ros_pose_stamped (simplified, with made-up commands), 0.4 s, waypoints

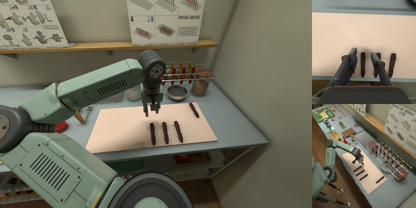R 588 -28 105, 17 1 -99, 2 -100 0, 39. Base. Head -6 43. Camera 238 -9 476, 73 -8 -68, -11 -99 0
pose: {position: {x: 0.5879, y: -0.0277, z: 0.1052}, orientation: {x: -0.996, y: -0.010, z: -0.084, w: 0.003}}
gripper: {position: 0.0385}
base: {forward: 0.0000, left: 0.0000, turn_left: 0.000}
head: {pan: -0.110, tilt: 0.751}

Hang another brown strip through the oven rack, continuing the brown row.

pose: {position: {x: 0.5792, y: -0.0233, z: 0.0297}, orientation: {x: -1.000, y: -0.010, z: -0.002, w: 0.001}}
base: {forward: 0.0000, left: 0.0001, turn_left: 0.000}
